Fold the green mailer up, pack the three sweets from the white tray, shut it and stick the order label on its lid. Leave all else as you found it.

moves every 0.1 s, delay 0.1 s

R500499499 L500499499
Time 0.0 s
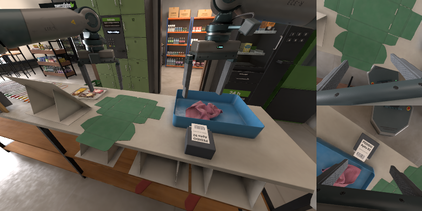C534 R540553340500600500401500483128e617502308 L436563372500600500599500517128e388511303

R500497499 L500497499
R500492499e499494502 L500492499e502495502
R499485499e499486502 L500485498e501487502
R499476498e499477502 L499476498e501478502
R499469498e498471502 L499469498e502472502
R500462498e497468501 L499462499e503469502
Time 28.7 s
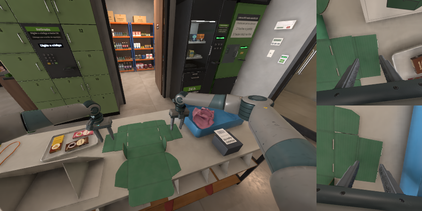C534 R534658394495600498598505521060e600572340 L413657368505600501402505479060e363569299

R495510499 L504510500501500501500
R492502498 L508503501
R490501497 L509500502
R491497497 L508496502
R493492497 L508491501500500499500
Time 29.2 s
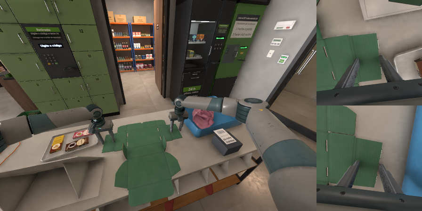C534 R533661394496600499598504521061e599573342 L413661369504600501402504478061e364570300

R492485497499500502500 L508484501500500498500e501492501
R491479497499500504500 L510478501501500496500e500490501
R489475496499500505500e500490501 L512475501501501495500
R486475495499499506500e500491501 L515475501502501494500
R483476495498499507500e499491501 L517476502502501492500
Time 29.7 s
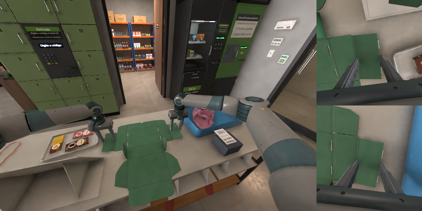C534 R532654394495600499598505521062e600570341 L415654369505600501402505479062e364567300

R480477495498499509489 L520477503502500490488
R476476494497500513500 L524477504503500487500
R470477492496500516500 L531478505503500484500
R465483491496500517500 L535483506503501483500
R462489490496500516500 L537488506503501484500
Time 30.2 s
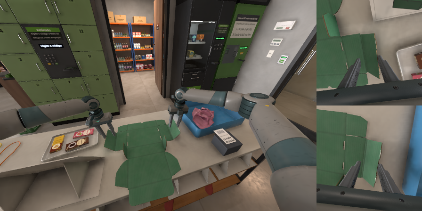C534 R526645394485599497597516520052e601567342 L420645371515599504404516479051e362565299

R462496490497500514500 L537496506503500486500
R465502491497500511500 L534502506502500489500
R475506493 L526505504
R485505495 L516504502
R493491497500500500500 L508491500500500500500e504493504
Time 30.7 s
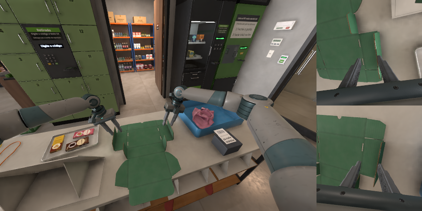C534 R514641391472596494594529520050e599570342 L432642374528596507407529480049e364567301

R498477498500500497500 L503477499499500504500e505481506
R499474498501500496500 L502474498
L502477498
hold
hold
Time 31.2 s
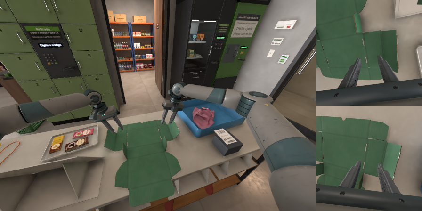C534 R513635390475597494594526520051e598565342 L433635373525597506406526480050e365561301

hold
hold
L500499499
hold
L500499498
R500499499 L500499498
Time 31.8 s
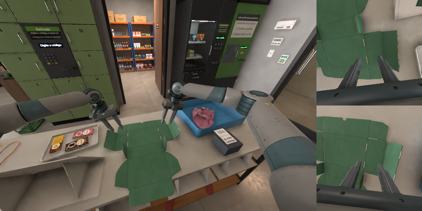C534 R513635390475597495595526520051e598565342 L433635373525597506406526479050e365561301

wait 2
R494508520501500497509e474500510 L497508520499500504509
R488517540501500493518 L493516541499500507519
R483526558502500490500 L491525559498500510500
R483532563502500489500 L489532564498500511500
R487539556503500490500 L489539556498500511500
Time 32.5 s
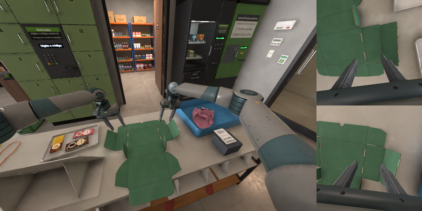C534 R510640401481598495596520520069e582567347 L431639385519598504404520479069e377564311

R492543544503500491500 L489543544499500510500e557523533
R498544530503500493500 L490543529e544524523
R500541519503500495500 L491541518500500505500
R501534511 L493534510
R500525505 L497525505501500502500
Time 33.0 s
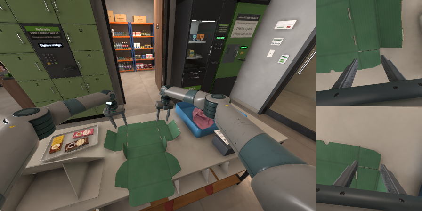C534 R508656416490599496597510521069e563575349 L428655399510599501403510479069e392572319

R498515501 L501515502
R495507499 L506507501
R492503497 L508501501
R490502497 L510500501
R490498497 L507496501
